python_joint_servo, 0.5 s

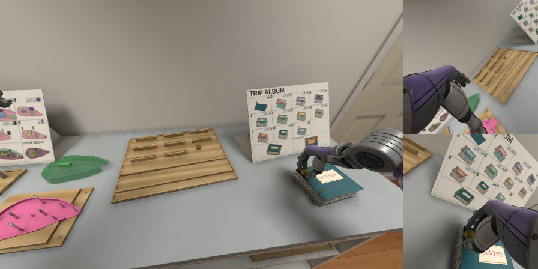R joints 90 66 -65 107 56 -62 40, 557 -290 62, -1 -1 -100, 100 7 -1, 19, tips 15 31 124, 24 65 125, 5 65 125, -10 43 56. L joints 98 119 -23 125 116 -85 21, 290 379 362, 0 0 -100, -100 0 0, 96, tips 15 12 123, 21 -106 124, 4 -106 125, -13 -107 122. Torso joints 379. Base. Head 9 36. Camera 188 14 453, 79 13 -59, 16 -99 0
right.servo_j([1.578, 1.151, -1.127, 1.871, 0.970, -1.086, 0.692])
right.gripper.move(0.019)
right.move_thumb(0.015, 0.031, 0.124)
right.move_index(0.024, 0.065, 0.125)
right.move_middle(0.005, 0.065, 0.125)
right.move_ring(-0.010, 0.043, 0.056)
left.servo_j([1.710, 2.075, -0.395, 2.183, 2.031, -1.481, 0.358])
left.gripper.move(0.096)
left.move_thumb(0.015, 0.012, 0.123)
left.move_index(0.021, -0.106, 0.124)
left.move_middle(0.004, -0.106, 0.125)
left.move_ring(-0.013, -0.107, 0.122)
torso.move(0.379)
base.move(0.000, 0.000, 0.000)
head.move(0.164, 0.635)

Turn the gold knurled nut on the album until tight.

right.servo_j([1.618, 1.083, -1.090, 1.487, 1.752, -1.089, -0.714])
right.gripper.move(0.024)
right.move_thumb(0.015, 0.028, 0.124)
right.move_index(0.024, 0.066, 0.125)
right.move_middle(0.005, 0.066, 0.125)
right.move_ring(-0.010, 0.041, 0.062)
left.servo_j([1.709, 2.075, -0.397, 2.184, 2.029, -1.480, 0.358])
head.move(0.163, 0.635)
